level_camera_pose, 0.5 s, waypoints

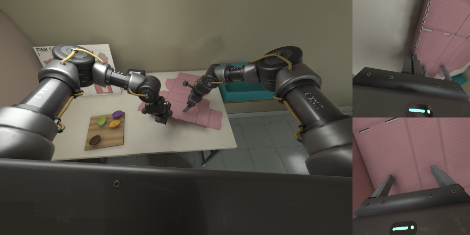R 70 657 479, -35 93 11, 30 0 95, 100. L -48 628 364, 18 94 27, 25 -31 92, 2. Base. Head 3 60. Camera 681, 0 87 50, 100 0 0
R517664370465593511530500595100 L488657341518594527525469592002 B500500500 E500500

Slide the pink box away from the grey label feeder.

R522664357463593504511500599100 L499657323513595530507469595035
